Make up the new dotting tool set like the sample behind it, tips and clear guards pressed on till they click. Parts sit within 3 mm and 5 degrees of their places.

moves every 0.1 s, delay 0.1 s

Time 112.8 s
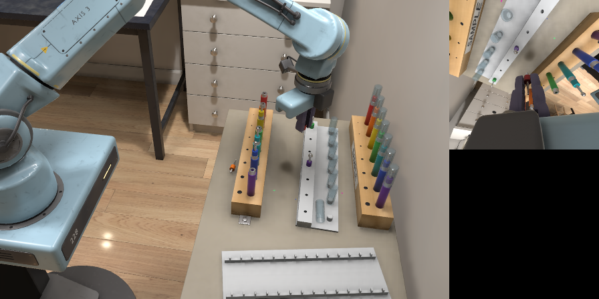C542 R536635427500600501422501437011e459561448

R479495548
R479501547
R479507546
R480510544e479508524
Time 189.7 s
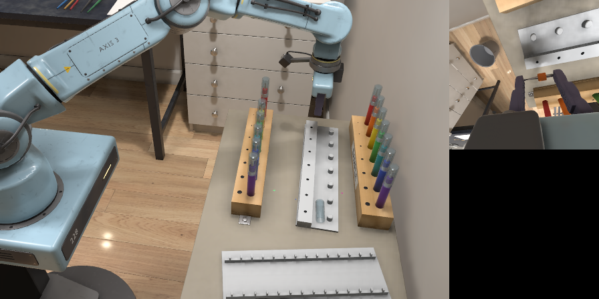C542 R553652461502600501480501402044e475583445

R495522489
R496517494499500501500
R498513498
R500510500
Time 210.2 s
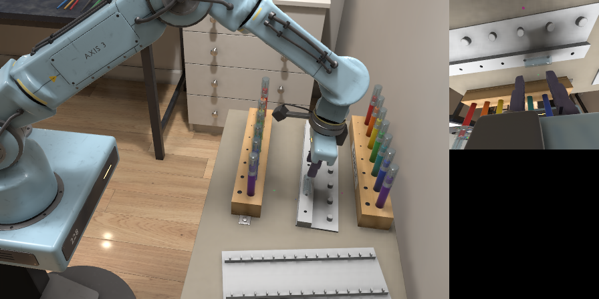C542 R541650411484599500495499400024e478561411

R498483498498481503500
R498487498498481503500
R498492497498482503500
R498497498498482503500
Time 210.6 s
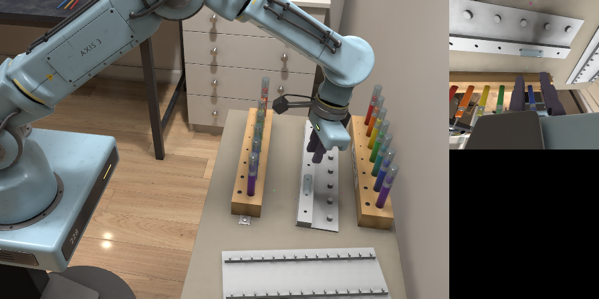C542 R540645410481598493520496402024e477559410

R499501498498482503500
R499504498498482502500
R498507498498481502500
R498509498498481503500
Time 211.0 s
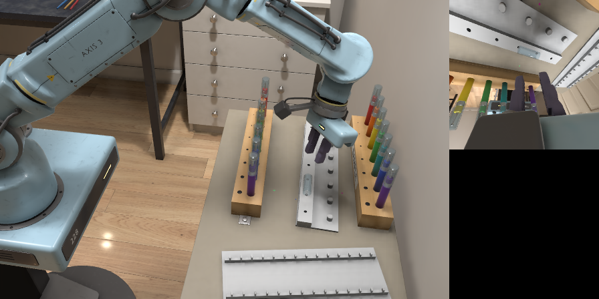C542 R539646409481597483549495413024e477559411

R499509498498481503500
R499509498498482502500
R498509498498482502500
R498509498498482503500
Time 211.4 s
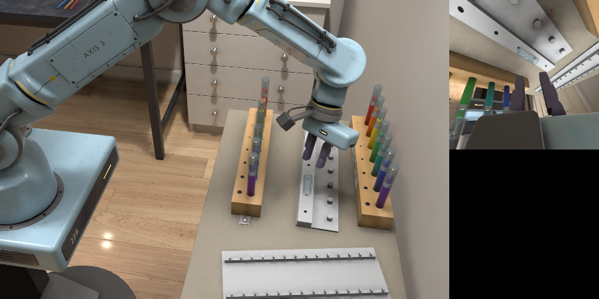C542 R539650408483595475572495431024e478560412

R499508499498481503500
R499508499499481502500
R499509498499482502500
R499508497498482503500
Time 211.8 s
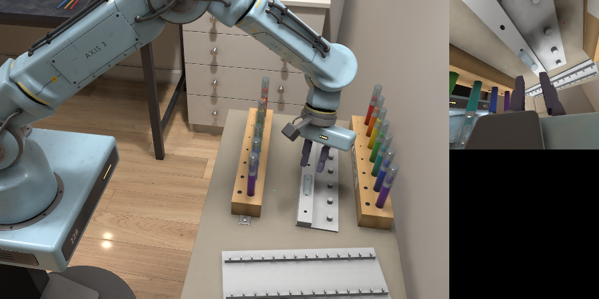C542 R538654407487594469589497454024e478561413

R499508499498482503500
R499508500498483502500
R499506499499487501500
R500504499499491501500
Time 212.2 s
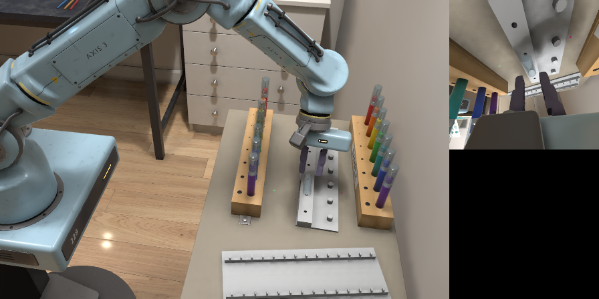C542 R538657407492593464597500477024e478561413

hold
R500501500500499500500
hold
hold
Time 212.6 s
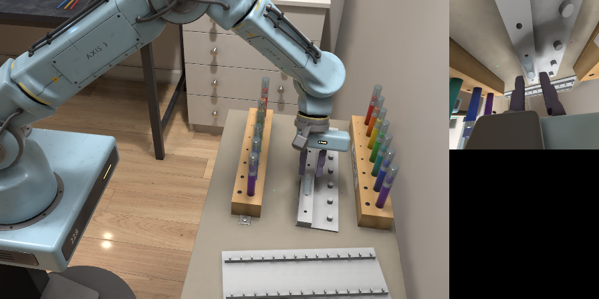C542 R538657406493593463598500481024e478561413

R500507500
R499514499
R499516499
R500513500
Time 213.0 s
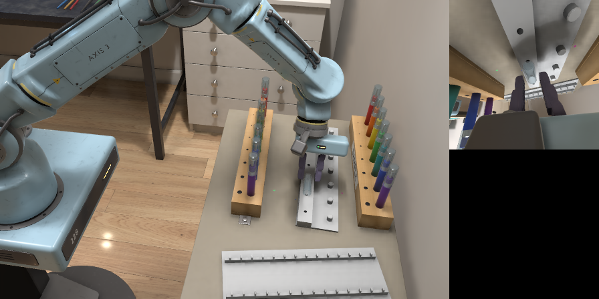C542 R538661406493593463598500481024e479562413

R501507500
hold
hold
R500500500500500500477
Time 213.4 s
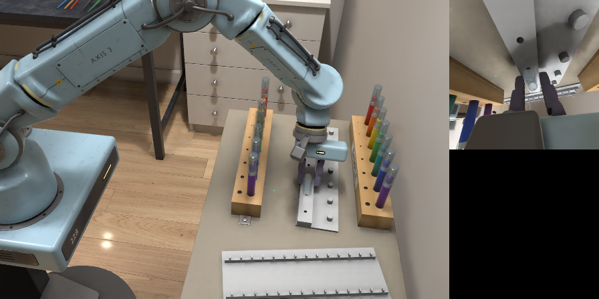C542 R538664406493593463598500480024e480565414

hold
hold
hold
hold
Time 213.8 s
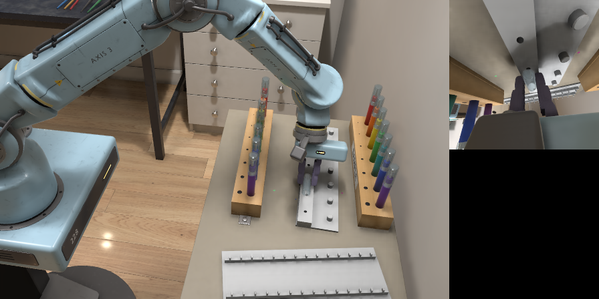C542 R538664406493593463598500480017e480565414

hold
R500491500
R500480500
R500469502501499498500
